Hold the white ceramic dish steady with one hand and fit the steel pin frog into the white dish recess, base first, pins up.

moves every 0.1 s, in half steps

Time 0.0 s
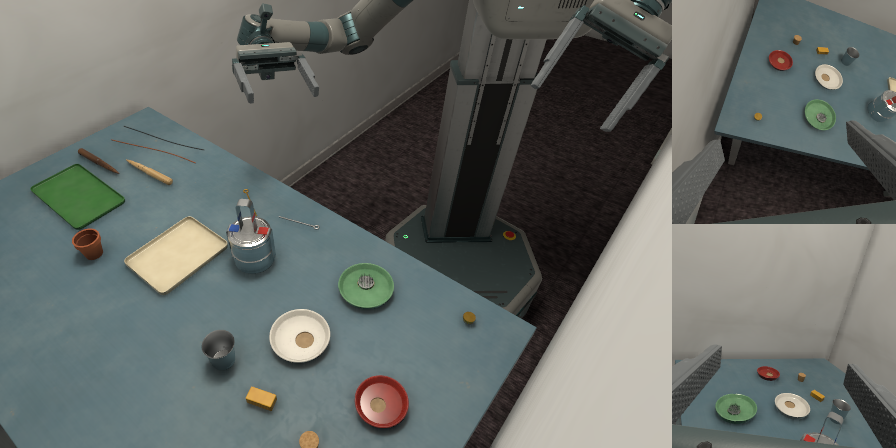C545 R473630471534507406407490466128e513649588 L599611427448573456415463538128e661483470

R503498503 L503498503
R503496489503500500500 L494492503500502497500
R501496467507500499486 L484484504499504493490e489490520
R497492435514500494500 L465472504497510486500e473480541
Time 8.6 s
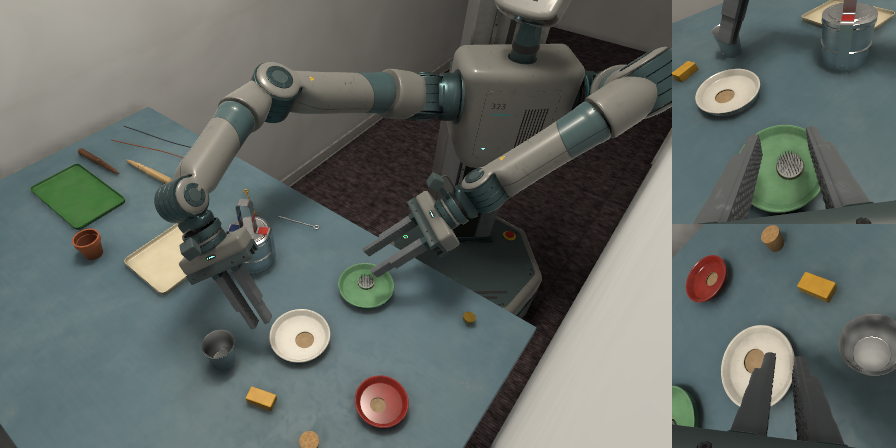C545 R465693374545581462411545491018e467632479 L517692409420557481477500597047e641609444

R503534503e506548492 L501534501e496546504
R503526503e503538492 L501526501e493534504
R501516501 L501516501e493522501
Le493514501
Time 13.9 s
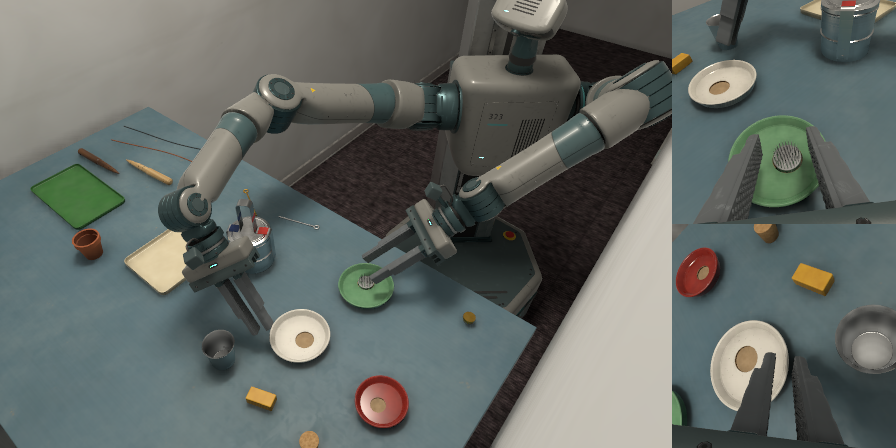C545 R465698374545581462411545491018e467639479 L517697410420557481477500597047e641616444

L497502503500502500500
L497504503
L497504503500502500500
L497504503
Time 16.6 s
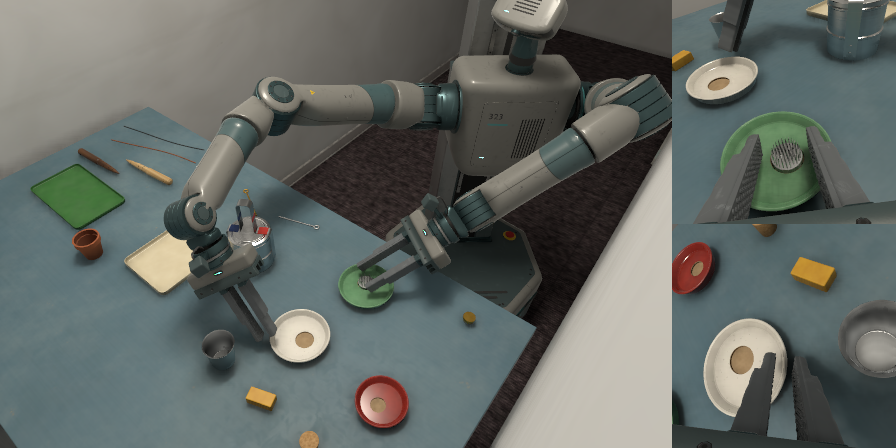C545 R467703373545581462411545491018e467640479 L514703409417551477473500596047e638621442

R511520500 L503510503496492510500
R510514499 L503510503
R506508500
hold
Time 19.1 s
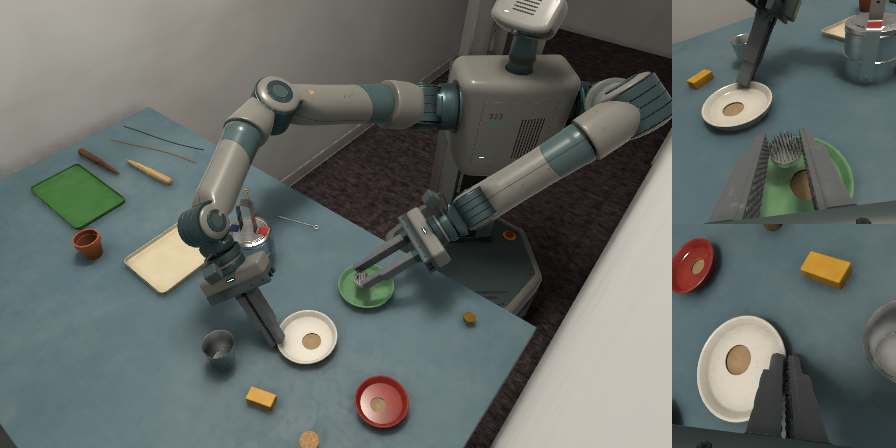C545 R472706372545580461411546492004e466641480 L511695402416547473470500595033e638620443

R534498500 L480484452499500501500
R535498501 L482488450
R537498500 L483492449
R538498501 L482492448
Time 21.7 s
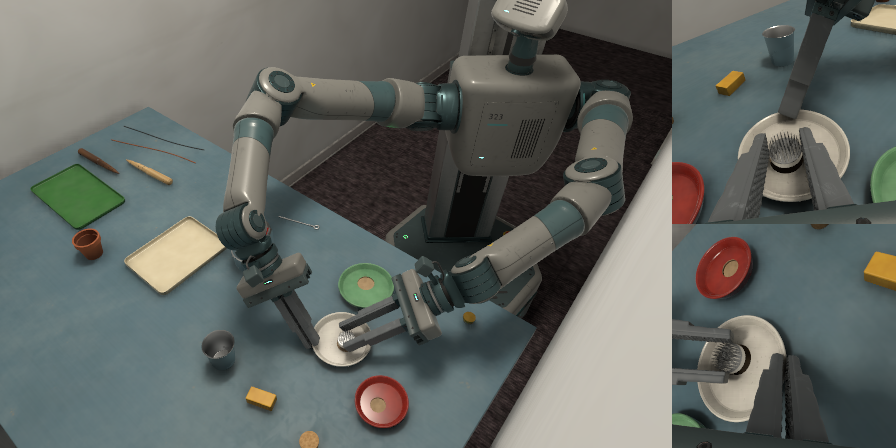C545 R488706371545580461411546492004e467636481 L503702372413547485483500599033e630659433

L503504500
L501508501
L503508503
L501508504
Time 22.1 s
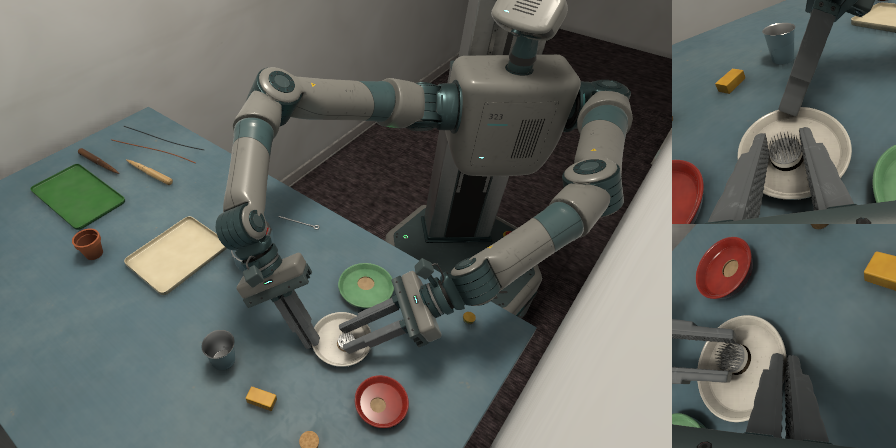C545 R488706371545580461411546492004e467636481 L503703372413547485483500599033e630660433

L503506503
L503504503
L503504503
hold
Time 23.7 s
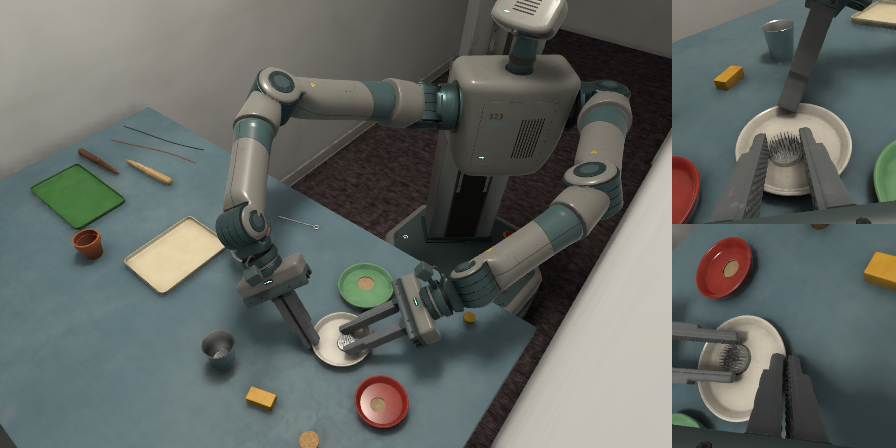C545 R488706371545580461411546491004e467636481 L503705372413547485483500599033e630662432

hold
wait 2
L503488503
L503474503
L504454504500502500500
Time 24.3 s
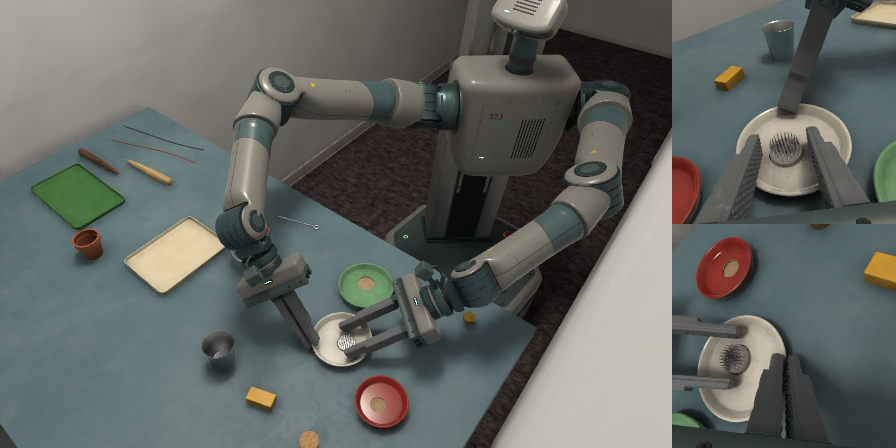C545 R488706371545580461412546491004e467636481 L503704372413547485483500599047e630661432

L507438504499504501500
R499498501 L513428507500508503500
R494498503 L517426509500512503503
R486498503 L517434509500512503500
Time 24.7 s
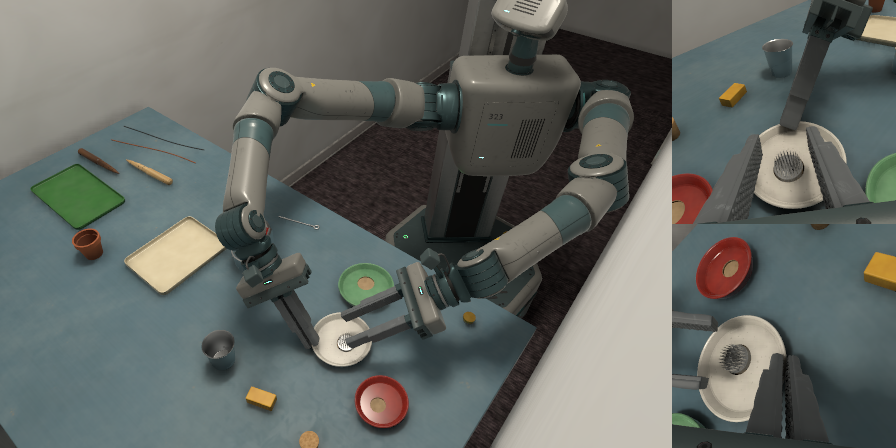C545 R488706371545580461412546491004e467636481 L504695372412546488486500599050e631656432

R475496506 L514446509500510503500
R465496507 L508462506
R459496507
R452496506
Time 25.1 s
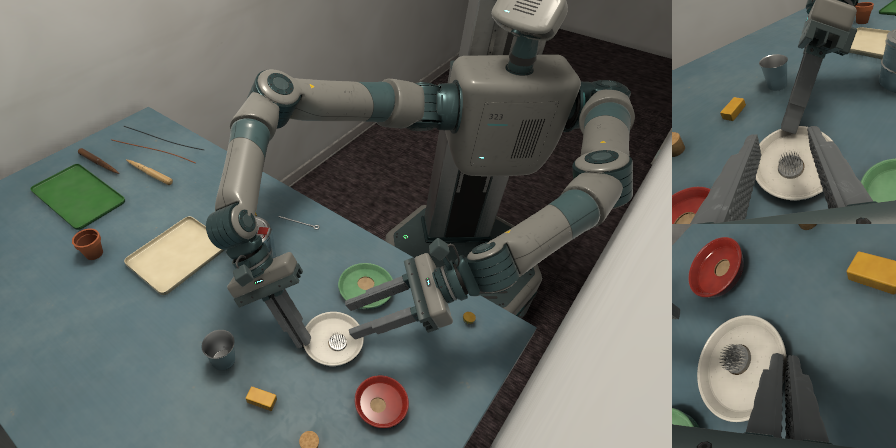C545 R483706372545580461412546491004e466638482 L506688373411545492491500600050e632654432

R449496506
R449496506
R450496507
R453496507
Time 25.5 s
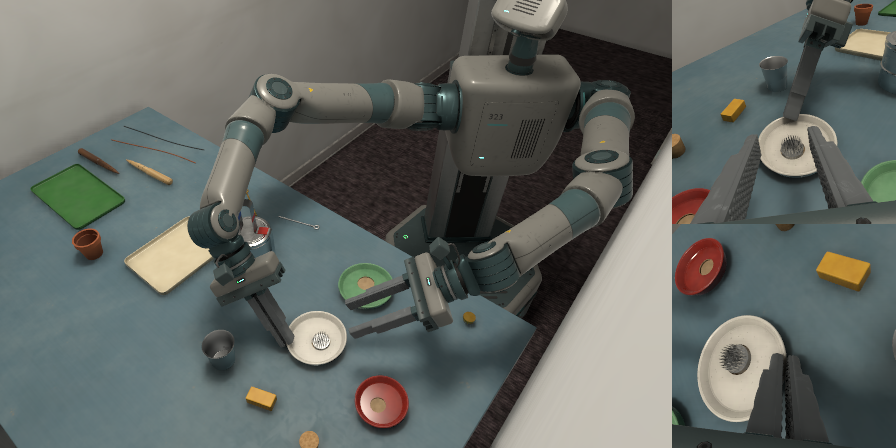C545 R475706372545580461412546491004e466640481 L506687373411545492491500600050e632654432

R458496506
R466498506
R476498504
R486496503
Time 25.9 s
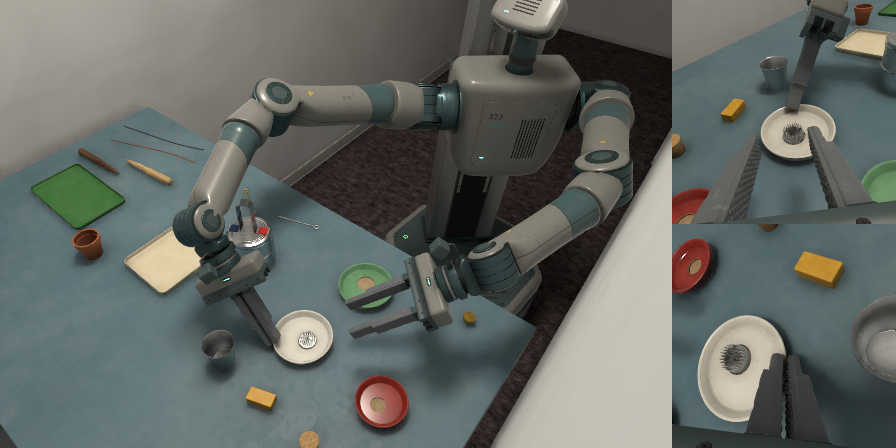C545 R469706373545580461412546491004e466641480 L506687373411545492491500600050e632654432

hold
hold
hold
hold
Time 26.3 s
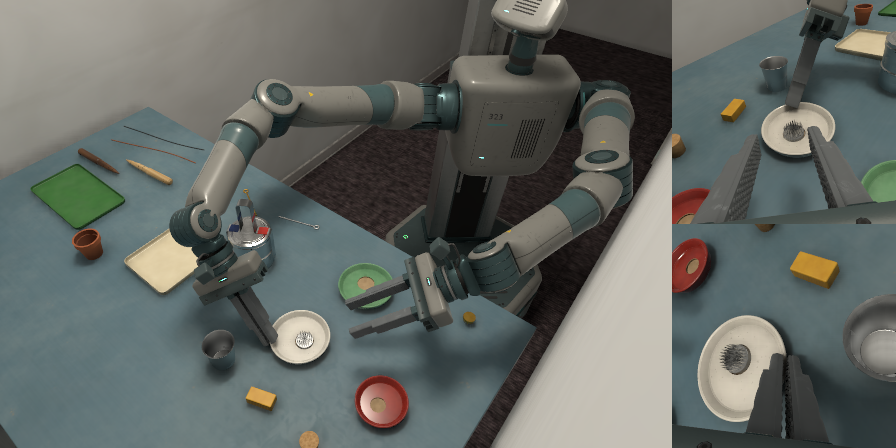C545 R468706373545580461412546491004e466642479 L506687373411545492491500600050e632654432

hold
L504498504
R501496501
L504496504
L504496504
hold
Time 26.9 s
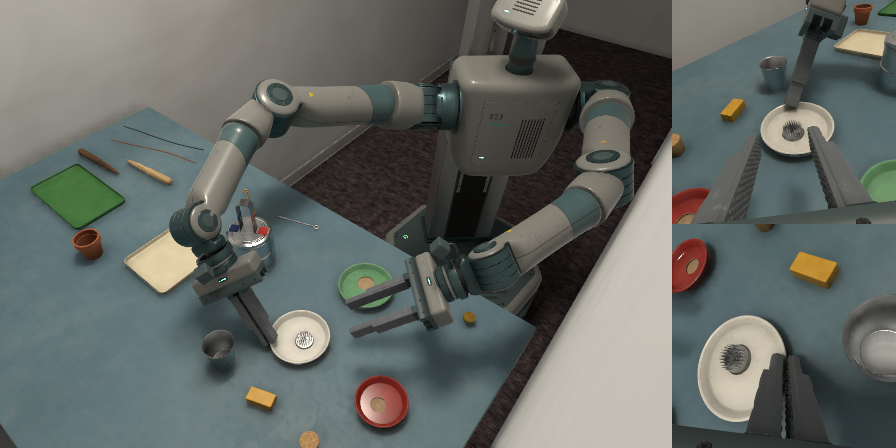C545 R468706373545580461411546491004e466642479 L506687373411545492491500600050e633654432

hold
hold
R501496501500500500514
hold
hold
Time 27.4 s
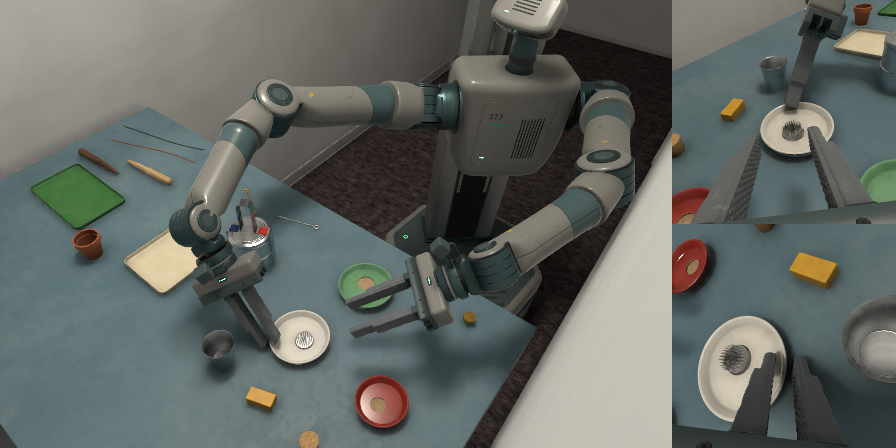C545 R468706372545580461412546491018e466642479 L506687373411545492491500600050e633654432

hold
R499492504
R494478506
R487458510
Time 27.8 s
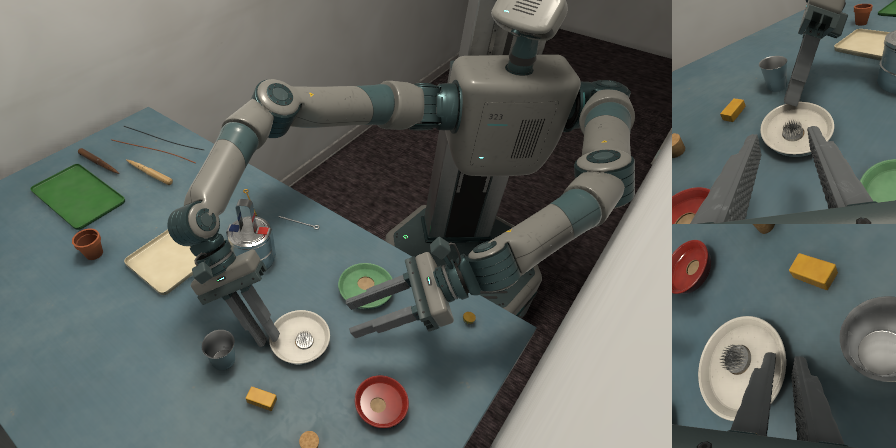C545 R467705373545580461412546491018e466642479 L506687373411545492491500600050e633654432

R482432513
R477410517500500500508
R477392520
R479382521500500500514
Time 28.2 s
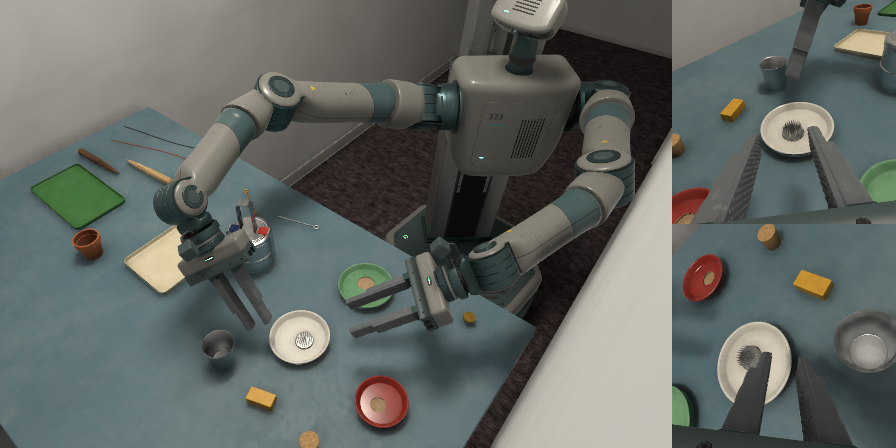C545 R463692375545580461412546491038e467638480 L506687373411545492491500600050e633654432

R482384521
R484392518500500500512
R490412516
R493436513
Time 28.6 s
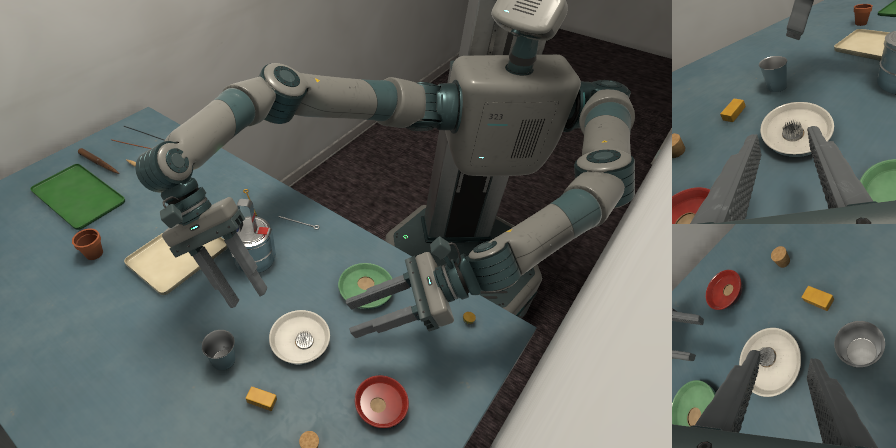C545 R461676377545580461412546491050e470632479 L506687373411545492491500600050e633654432

R497462508
hold
hold
hold
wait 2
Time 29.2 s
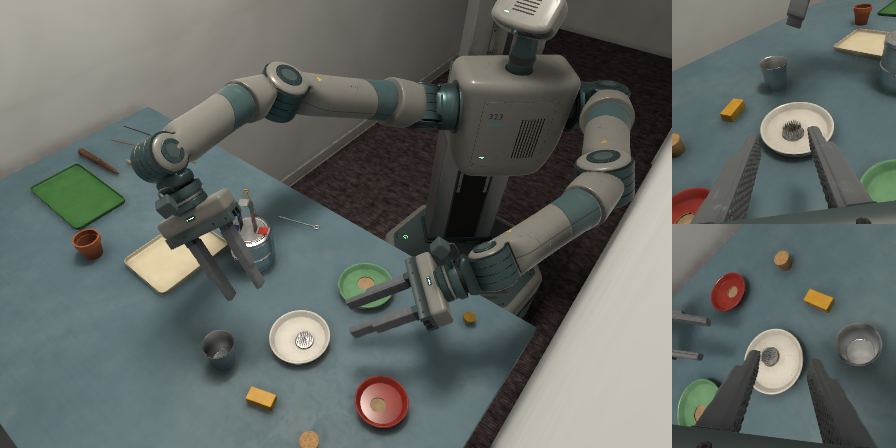C545 R460673378545580461412546491050e471631478 L506687373411545492491500600050e633654432

hold
R504498504
hold
hold
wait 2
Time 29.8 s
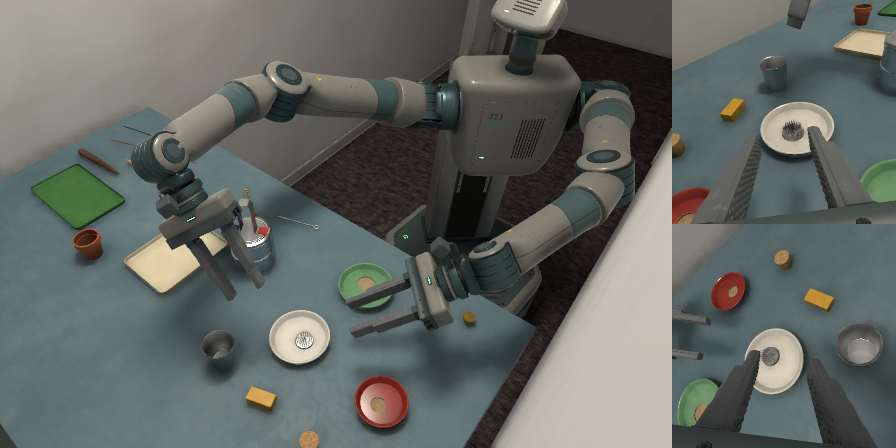C545 R460673378545580461412546491050e471631478 L506687373411545492491500600050e633654432

hold
hold
hold
hold
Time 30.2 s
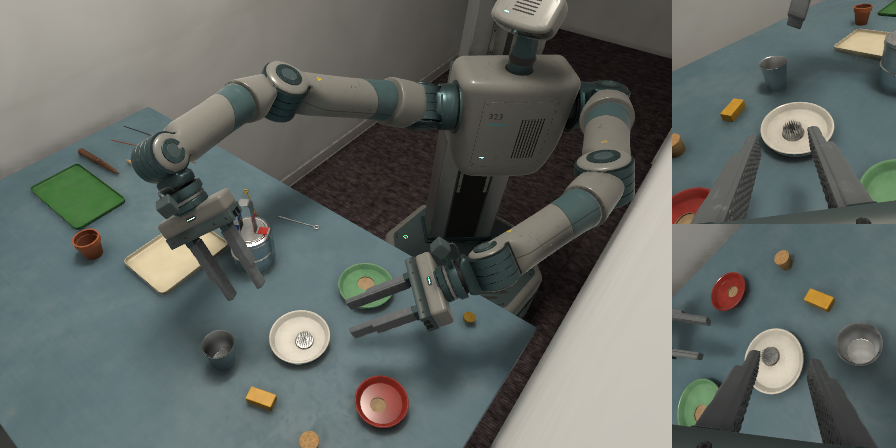C545 R460673378546580461412546491050e471631478 L506687373411545492491500600050e633654432

done
